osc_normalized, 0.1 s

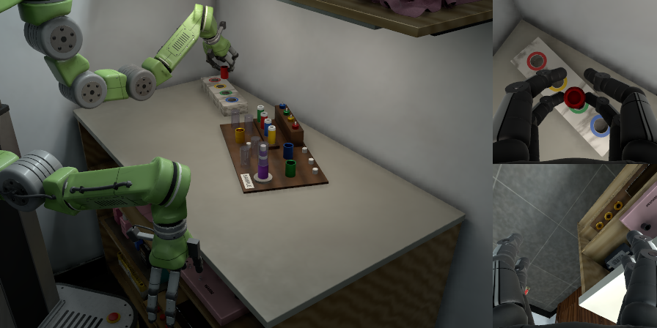R 580 -235 840, 0 0 -100, 0 100 0, 126, tips 18 -74 147, 18 74 147, -18 74 147, -18 -74 147. L 351 776 941, 10 59 -80, 98 -17 0, 21, tips 18 18 147, 18 -18 146, -18 -20 147, -18 20 147. Base. Camera 920 -890 1556, -25 83 -51, 96 28 -1

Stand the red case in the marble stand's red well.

[0.000, 0.000, 0.000, 0.000, 0.000, 0.000, -1.00, 0.000, 0.000, 0.000, 0.000, 0.000, 0.000, 0.000, 0.000, 0.000, 0.000, 0.000, 0.000, -0.095, 0.109, -0.014, -0.004, -0.002, 0.029, 0.67, 0.000, 0.000, 0.000, 0.000, 0.000, 0.000, 0.000, 0.000, 0.000, 0.000, 0.000, 0.000, 0.000, 0.000, 0.000]
